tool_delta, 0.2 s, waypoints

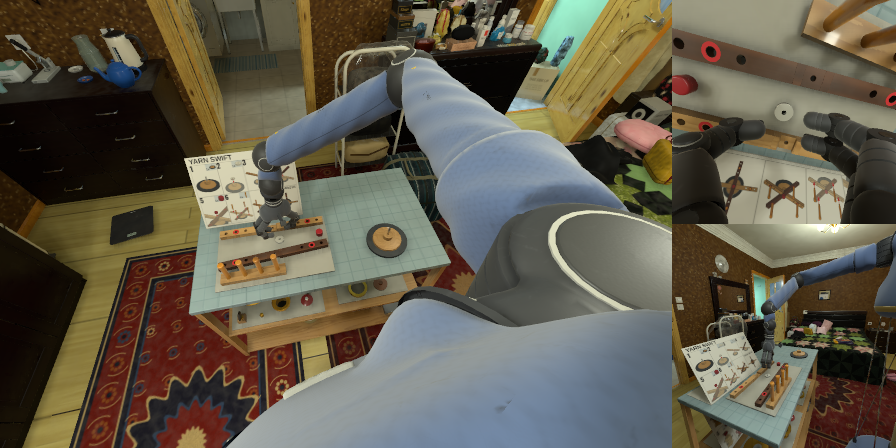R -226 856 616, -8 100 2, -90 -6 -44, 43, tips 0 -34 159, 15 32 160, -15 32 160. Base. Head -34 52. Camera 940, 0 80 60, 100 0 0

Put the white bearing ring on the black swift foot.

R500499531508507506501t500500501i500500500m500500500 B500500500
